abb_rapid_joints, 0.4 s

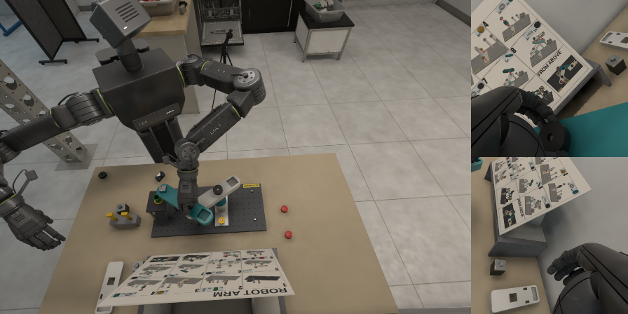R joints 131 104 -111 120 90 -74 3, 402 -419 289, 0 0 -100, 97 26 0, 68, tips 13 -1 104, 17 79 105, 3 80 105, -11 80 102, -23 78 91. L joints 103 20 -107 106 65 -52 62, 497 -58 206, 0 0 -100, -80 60 0, 30, tips 13 -20 104, 21 -63 105, 5 -63 105, -8 -34 47, -18 -35 43. Torso joints 751. Base. Camera 854 -67 899, -51 29 -81, 54 84 -3
T_ROB_R: MoveAbsJ [131.4,103.7,-111.2,120.2,89.5,-74.3,3.4], vmax, fine, tool0;
T_ROB_R: g_MoveTo 67.7;
T_ROB_R: Set_thumb [12.8,-0.7,104.4];
T_ROB_R: Set_index [17.1,79.4,105.1];
T_ROB_R: Set_middle [3.3,79.7,105.2];
T_ROB_R: Set_ring [-10.6,80.0,102.4];
T_ROB_R: Set_little [-22.8,78.1,90.5];
T_ROB_L: MoveAbsJ [102.9,19.8,-107.2,106.1,64.9,-52.1,62.1], vmax, fine, tool0;
T_ROB_L: g_MoveTo 30.1;
T_ROB_L: Set_thumb [12.7,-20.5,104.0];
T_ROB_L: Set_index [20.8,-63.0,105.1];
T_ROB_L: Set_middle [5.1,-63.5,105.1];
T_ROB_L: Set_ring [-8.0,-34.4,47.5];
T_ROB_L: Set_little [-18.0,-34.7,42.7];
Set_torso [750.9];
Set_base [0.0,0.0,0.0];

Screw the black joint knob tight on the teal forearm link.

T_ROB_R: MoveAbsJ [131.4,103.8,-111.1,120.2,89.6,-74.3,3.2], vmax, fine, tool0;
T_ROB_R: g_MoveTo 68.0;
T_ROB_R: Set_thumb [13.0,-0.8,104.4];
T_ROB_R: Set_index [17.1,79.5,105.0];
T_ROB_R: Set_middle [3.3,79.0,105.2];
T_ROB_R: Set_ring [-10.6,79.7,102.2];
T_ROB_R: Set_little [-23.4,81.4,89.0];
T_ROB_L: MoveAbsJ [101.9,21.8,-106.7,103.5,74.6,-44.2,40.4], vmax, fine, tool0;
T_ROB_L: g_MoveTo 15.2;
T_ROB_L: Set_thumb [14.9,-41.9,96.9];
T_ROB_L: Set_index [19.0,-50.1,102.2];
T_ROB_L: Set_middle [5.2,-51.1,100.9];
T_ROB_L: Set_ring [-9.0,-35.4,47.5];
T_ROB_L: Set_little [-17.5,-34.3,42.9];
